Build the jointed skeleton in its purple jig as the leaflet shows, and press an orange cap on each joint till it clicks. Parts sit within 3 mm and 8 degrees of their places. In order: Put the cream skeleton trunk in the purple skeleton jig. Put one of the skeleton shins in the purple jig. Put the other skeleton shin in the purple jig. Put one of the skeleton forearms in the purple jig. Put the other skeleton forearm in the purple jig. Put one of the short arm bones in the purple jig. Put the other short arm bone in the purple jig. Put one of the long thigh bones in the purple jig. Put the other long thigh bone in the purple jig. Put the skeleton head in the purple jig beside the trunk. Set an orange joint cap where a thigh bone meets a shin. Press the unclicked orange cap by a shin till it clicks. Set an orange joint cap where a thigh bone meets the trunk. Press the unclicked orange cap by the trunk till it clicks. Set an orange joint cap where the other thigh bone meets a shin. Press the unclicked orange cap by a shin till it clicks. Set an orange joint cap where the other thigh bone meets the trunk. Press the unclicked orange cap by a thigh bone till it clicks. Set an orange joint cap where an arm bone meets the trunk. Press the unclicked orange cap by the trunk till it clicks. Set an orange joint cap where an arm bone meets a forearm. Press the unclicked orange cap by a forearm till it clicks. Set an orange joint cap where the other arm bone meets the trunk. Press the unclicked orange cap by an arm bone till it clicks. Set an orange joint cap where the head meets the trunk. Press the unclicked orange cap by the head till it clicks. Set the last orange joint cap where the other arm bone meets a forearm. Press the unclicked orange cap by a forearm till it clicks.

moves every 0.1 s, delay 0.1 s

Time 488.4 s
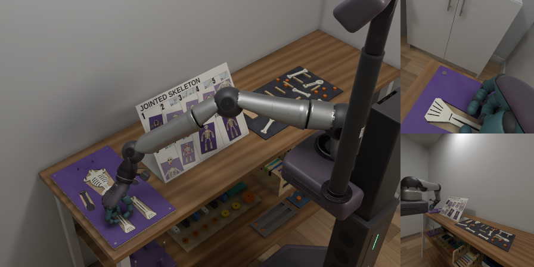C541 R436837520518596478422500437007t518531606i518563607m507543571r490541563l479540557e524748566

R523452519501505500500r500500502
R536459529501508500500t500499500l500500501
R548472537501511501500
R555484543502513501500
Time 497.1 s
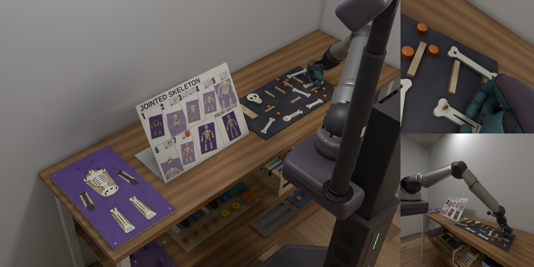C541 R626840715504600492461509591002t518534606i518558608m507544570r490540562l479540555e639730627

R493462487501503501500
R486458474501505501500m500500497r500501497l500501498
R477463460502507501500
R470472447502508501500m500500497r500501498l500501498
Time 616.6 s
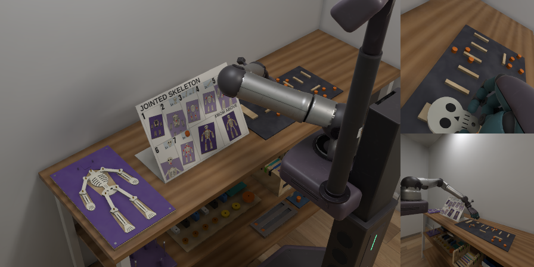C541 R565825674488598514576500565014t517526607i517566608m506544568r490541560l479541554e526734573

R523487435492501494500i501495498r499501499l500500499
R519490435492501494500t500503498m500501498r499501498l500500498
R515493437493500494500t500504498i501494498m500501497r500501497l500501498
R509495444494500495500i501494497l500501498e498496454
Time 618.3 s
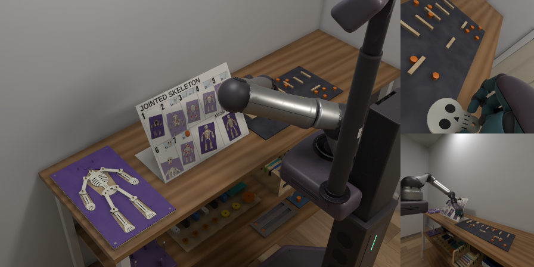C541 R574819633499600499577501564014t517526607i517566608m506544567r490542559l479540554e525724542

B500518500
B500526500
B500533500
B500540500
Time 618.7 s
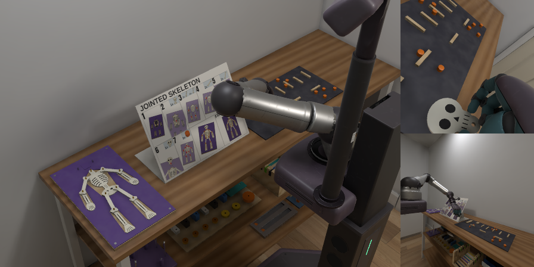C541 R568819627499600499577501564014t517526607i517566608m506544567r490542559l479540554e520724538

B500545500
B500551500
B500556500
B500560500
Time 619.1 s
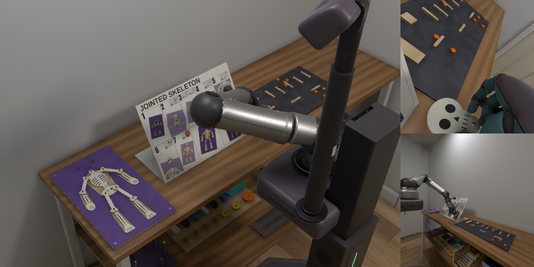C541 R553819614499600499577501564014t517526607i517566608m506544567r490542559l479540554e506724525

B500563500
B500567500
B500569500
B500570500
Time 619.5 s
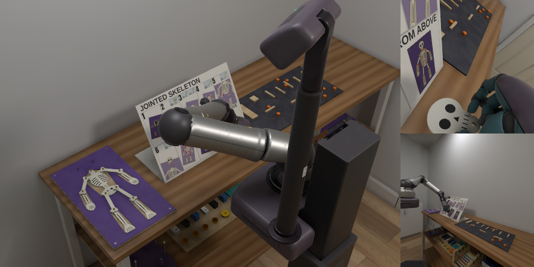C541 R531819596499600499577501564014t517526607i517566608m506544567r490542559l479540554e485724507

B500570500
B500570500
B500570500
B500568500
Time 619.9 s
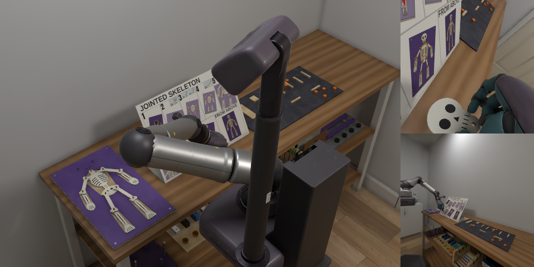C541 R508819576500600499577501564014t517526607i517566608m506544567r490542559l479540554e462724488

B500565500
B500561500
B500557500
B500552500
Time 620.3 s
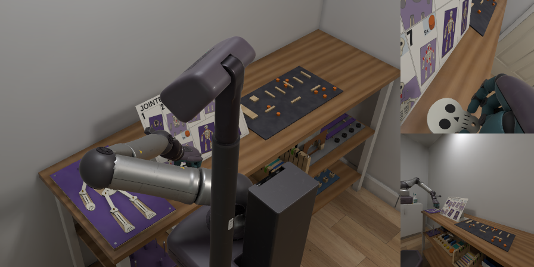C541 R487819558500600500577501564014t517526607i517566608m506544567r490542559l479540554e440724469

B500547500
B500541500
B500534500
B500527500
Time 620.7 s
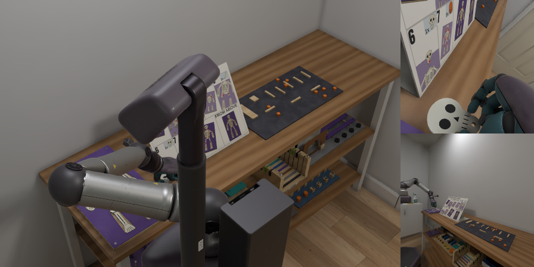C541 R472819545500600500577501564014t517526607i517566608m506544567r490542559l479540554e425724456

B500520500
B500513500
hold
hold
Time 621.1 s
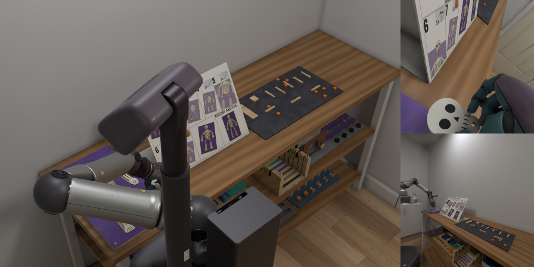C541 R466819540500600500577501564014t517526607i517566608m506544567r490542559l479540554e418724450

hold
hold
hold
hold
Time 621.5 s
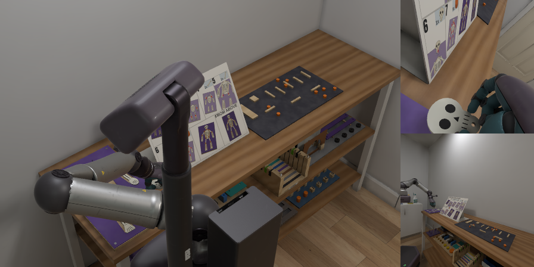C541 R467819540499600499577501564014t517526607i517566608m506544567r490542559l479540554e418724450

hold
hold
R496500501
R490500502
R479500506501500501500
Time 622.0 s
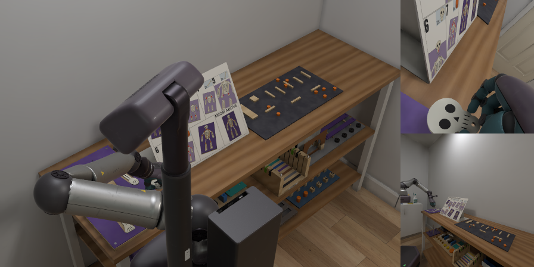C541 R466819540499600499577501564014t517526607i517566608m506544567r490542559l479540554e418724449

R470500509502501501500
R459500515503501502500
R451500519504502503500
R445499525504502504500
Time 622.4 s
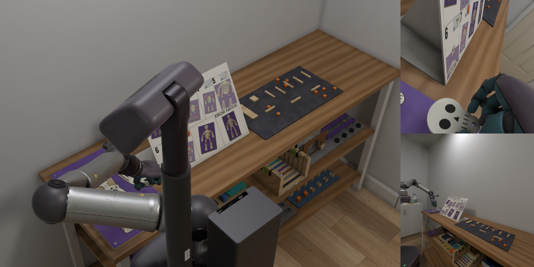C541 R456819544498600502577500564014t517526607i517566608m506544567r490542559l479540554e416729446

R441499529505502504500e493528502
R440500532505502504500i501496498e493529507
R440500533505502504500t500502499i501495498
R441500534505503505500t500503499m500501499r500500499l500500499
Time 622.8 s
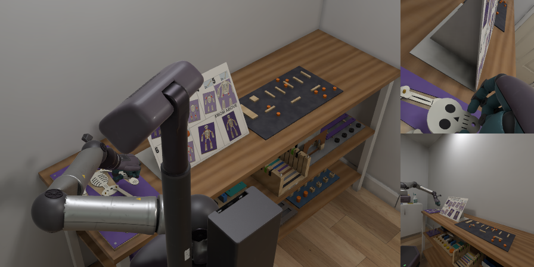C541 R436819553494600507579500562014t517526607i517566608m506544567r490542559l479540554e414737446

R442499536505503505500t500504498m500501498r500501498l500501498
R442499538506502504500i501494497m500500497
R444501539506502504500m500500497r500501498e498525532
R449506539505502504500l500501499e500528534
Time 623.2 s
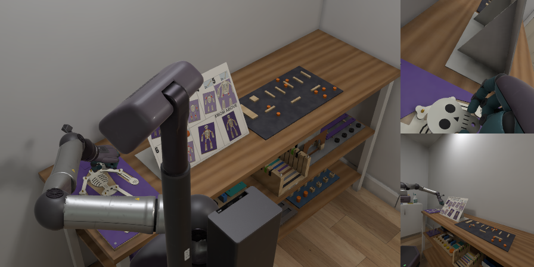C541 R417819565490599513581500559014t517526607i517566608m506544564r490542558l478541552e413745454

R456512537505502504500m500501499
R468521528504502503500
R479528519503501503500
R490528509
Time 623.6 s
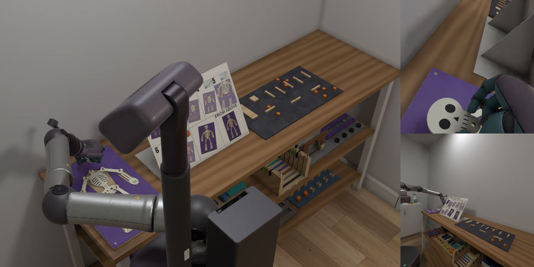C541 R403824577488597519582500557014t517526607i517566608m506545563r490543557l478542551e413754465

R496523504i501495498r499501499
R499513501501500501500t500502499i501496499
Rt500501499i501497499m500499502r500499501l501499501
Rm500499503r500498503l501499502
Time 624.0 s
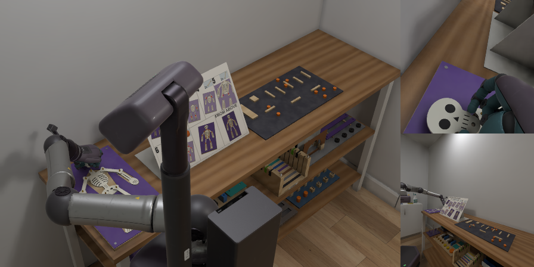C541 R400831579486597520582500557014t517526607i518566608m506545563r490543556l478542551e413759468

Rm500499503
Rm500500503l500499502
hold
hold
hold
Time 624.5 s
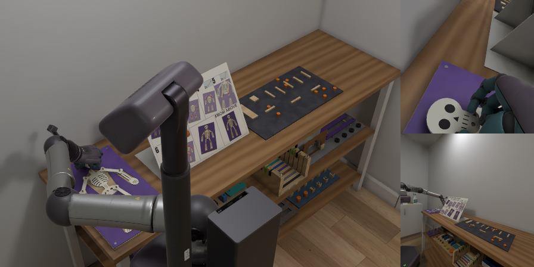C541 R400831579486597520582500557014t517526607i518566608m506544567r490541559l478540554e413760468

R502499500
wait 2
R501500500501500500500
R501501501502500501500
R502502500504500502500
R502503500505500503500
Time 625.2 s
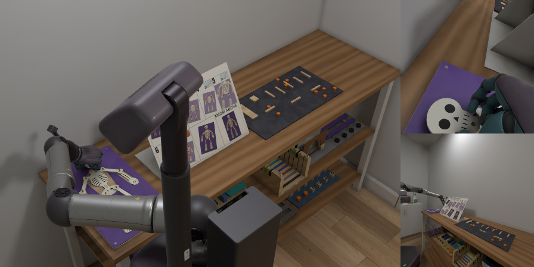C541 R400831579486597521582500557014t517526607i518566608m506544568r490541559l478540554e413760468

R502504500505501503500
R502505500504501503500
R502505500503501502500
R502505500502500501500
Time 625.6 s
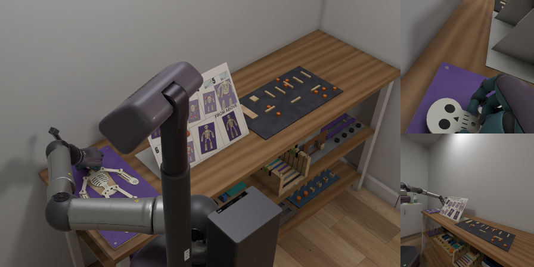C541 R401833579483595526583499556014t517526607i518566608m506544568r490541559l478540554e413762466

hold
hold
hold
hold
R501499499
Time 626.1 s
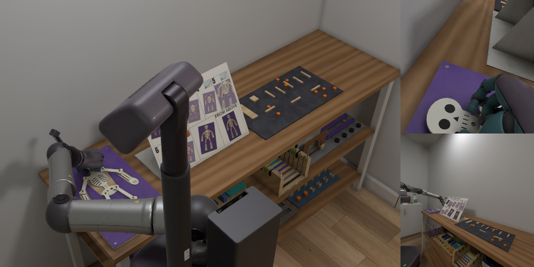C541 R401834579483595527583499556014t517526607i518566608m506544568r490541559l478540554e413763465

R500499498
R500501498
R500502499
R501505500
R502507500
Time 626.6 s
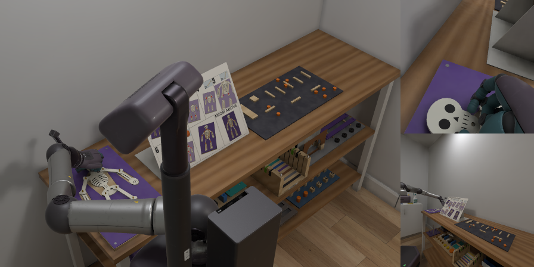C541 R400834579483595527583499556014t517526607i518566608m506544568r490541559l478540554e413763465

R502508500
R502508500
R501506500
hold
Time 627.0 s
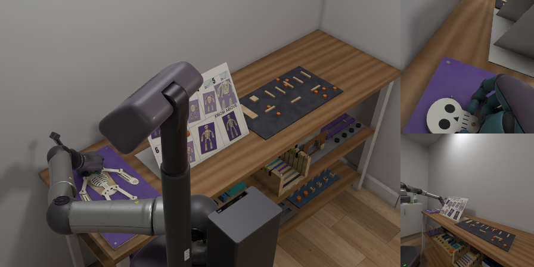C541 R400837579483595527583499556014t517526607i518566608m506544568r490541559l478540554e413764465

R501501500
hold
hold
Ri500498499
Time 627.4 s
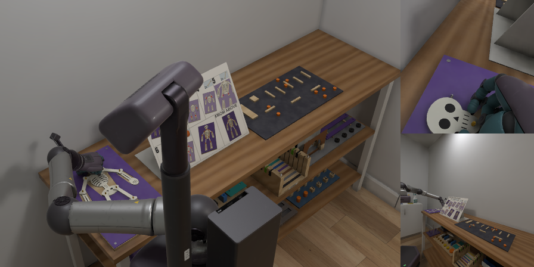C541 R400838579483595527583499556014t517526607i518566608m506544568r490541559l478540554e413765465

Rt500500501i500499500
Rt500498500i500502500
Rt500495500i500505500
Rt499495500i499507500m500500502r500500502l500500501
Rt499497500m500499504r500500503l501499503
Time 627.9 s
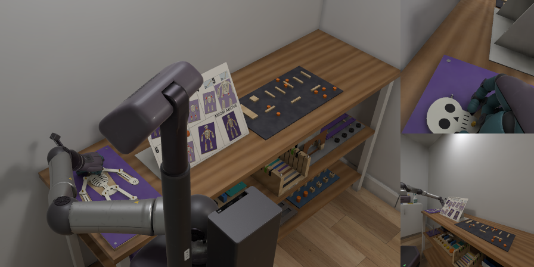C541 R400838579483595527583499556017t517524607i518568608m506544568r490541559l478540554e413765465

Rm500499505r500500503l501499504
Rt500500499m500500504l501499504
Rr500500502l500500502
Rr500500502l500500501
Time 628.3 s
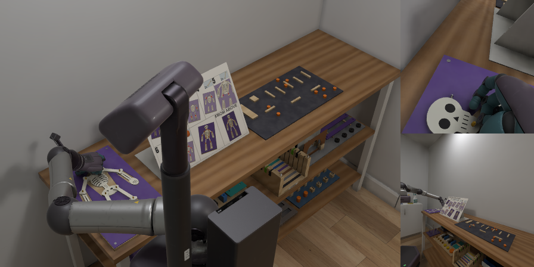C541 R400838579483595527583499556022t516521607i517573608m506543573r490541563l479539558e413765465

Rm500500501r500500502l500500501
hold
R501495499r500499501
R501487499r500499501
R504475498e498488494
R509462497499500500500e497480493
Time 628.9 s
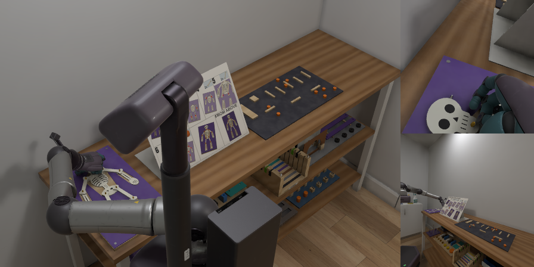C541 R400837579482595527583499556022t517521606i517573608m506544574r490540565l478539560e413764465

R520456492498499499500e497471486
R535457487497499498500
R549467480496498498500
R560480475495498497500
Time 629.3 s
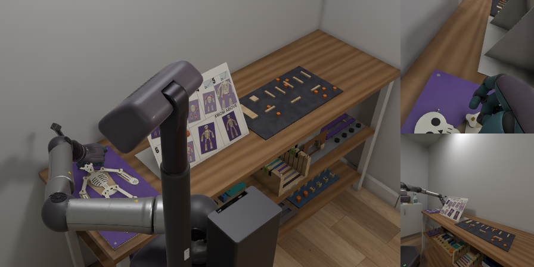C541 R405824577483595526582499557022t517521606i517573608m506544574r490540566l478539560e412756461

R565490472495498497500
R568496472495498497500e503471484
R569498472496498497500
R571499474496498496500
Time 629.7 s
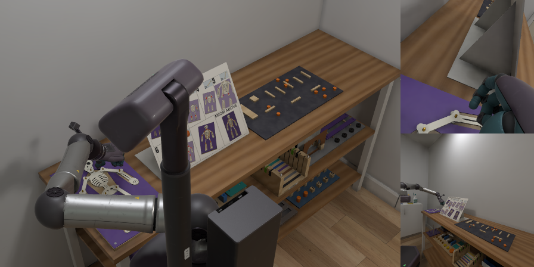C541 R425819568485597520581500559022t517521606i517573608m506544574r490540566l478539560e413744454

R571499476496498496500
R573500479495498496500
R573500483495498497500
R574500487495498497500
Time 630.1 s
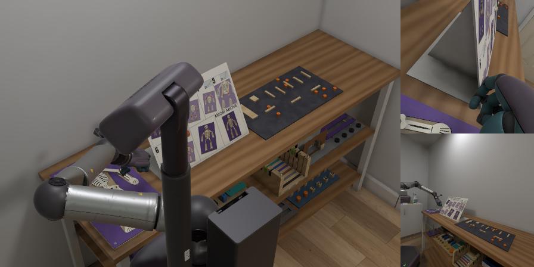C541 R447819560489598516579500561022t517521606i517573608m506544574r490540566l478539560e415733454

R574500493495498496500e519459546
R575500498495498496500e526458557
R574500507496498496500
R572499517496498497500
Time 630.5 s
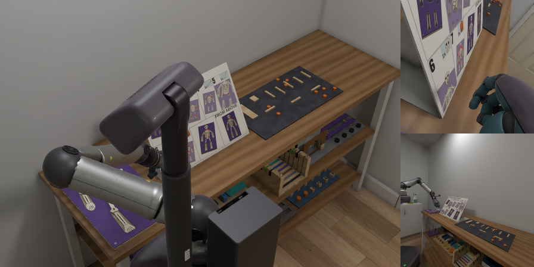C541 R471820557492599510578500563022t517521606i517573608m506544574r490540566l478539560e421719469

R566499529496498497500
R560499541496498496500
R551499551496498496500
R542500557496498496500
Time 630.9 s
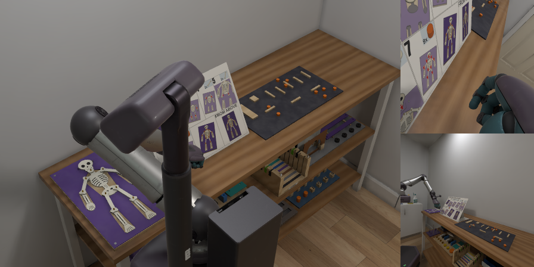C541 R492820565495600505576500565022t517521606i517573608m506544574r490540566l478539560e435708492

R533500557496498497500
R525500553
R518499544498499498500
R512499533
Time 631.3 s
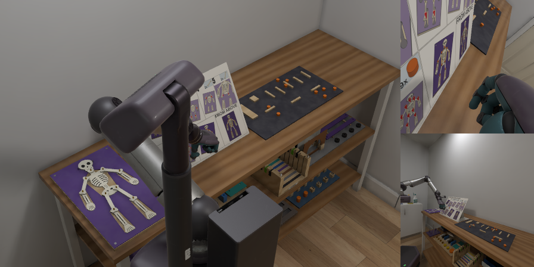C541 R504820583499600500575501566022t517521606i517573608m506544574r490540566l478539560e441715507

R507499521
R504499511
hold
hold
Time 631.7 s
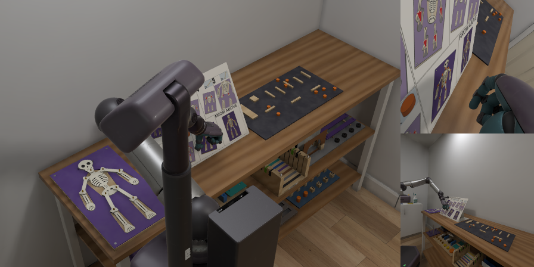C541 R507820592500600499575500567022t517521606i517573608m506544574r490540566l478539560e443720513

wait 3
R500500499
hold
R499501499
R500500499
R500500499
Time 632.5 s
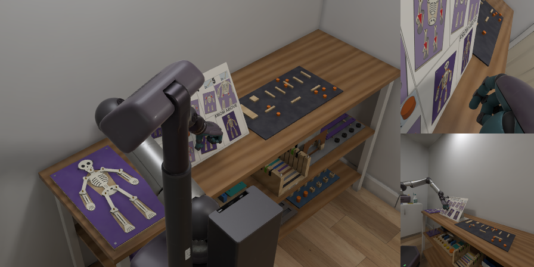C541 R507820592500600499575500567022t517521606i517573608m506544574r490540566l478539560e443720513

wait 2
B500498500
B500492500
B500484500
B500476500
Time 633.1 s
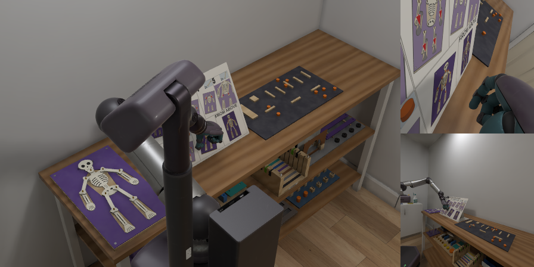C541 R508820593500600500575500567022t517521606i517573608m506544574r490540566l478539560e444720514

B500468500
B499460500
B499453500
B499447500
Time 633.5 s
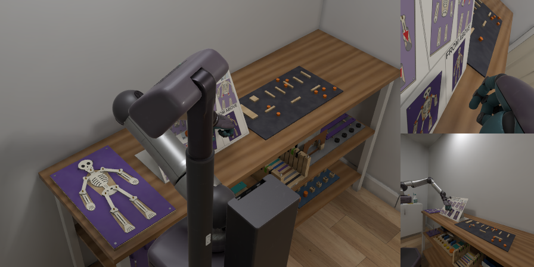C541 R520820603500600500575500567022t517521606i517573608m506544574r490540566l478539560e454720522

B500443500
B500438500
B500434500
B499431499
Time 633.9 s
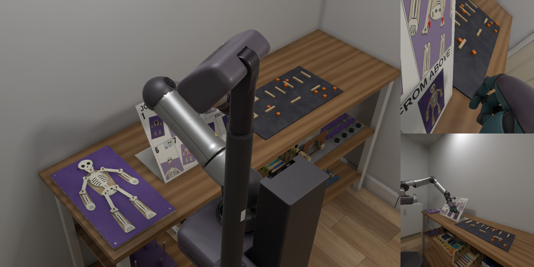C541 R539820619500600500575500567022t517521606i517573608m506544574r490540566l478539560e473720538

B499430499
B499429500
B499429500
B499430500
